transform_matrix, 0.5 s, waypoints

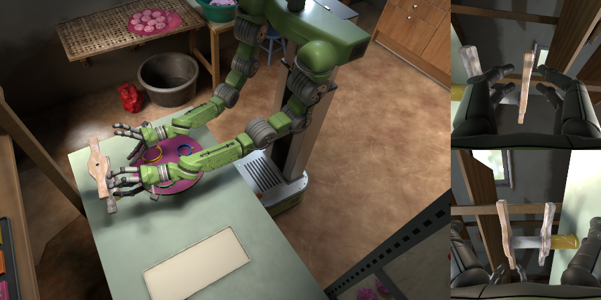R 766 -24 157, 100 -5 0, 0 0 -100, 126, tips 18 -100 127, 18 102 129, -18 102 129, -18 -102 129. L 825 171 214, 97 -22 -1, 2 7 100, 37, tips 18 26 146, 18 -27 146, -18 -27 146, -18 27 147. Base. Camera 735 779 1071, -28 -53 -80, -88 48 0
right matrix: -0.051 -0.002 0.999 0.766 -0.999 -0.002 -0.052 -0.024 0.002 -1.000 -0.002 0.157; gripper: 0.126; thumb: 0.018 -0.100 0.127; index: 0.018 0.102 0.129; middle: -0.018 0.102 0.129; ring: -0.018 -0.102 0.129
left matrix: 0.222 0.025 0.975 0.825 0.972 0.071 -0.223 0.171 -0.075 0.997 -0.008 0.214; gripper: 0.037; thumb: 0.018 0.026 0.146; index: 0.018 -0.027 0.146; middle: -0.018 -0.027 0.146; ring: -0.018 0.027 0.147
base: 0.000 0.000 0.000

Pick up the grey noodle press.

right matrix: -0.061 -0.002 0.998 0.766 -0.998 -0.001 -0.061 -0.024 0.001 -1.000 -0.002 0.157; thumb: 0.018 -0.101 0.128; middle: -0.018 0.103 0.129; ring: -0.018 -0.103 0.129
left matrix: 0.222 0.001 0.975 0.794 0.975 0.005 -0.222 0.186 -0.005 1.000 0.000 0.160; gripper: 0.038; thumb: 0.018 0.027 0.146
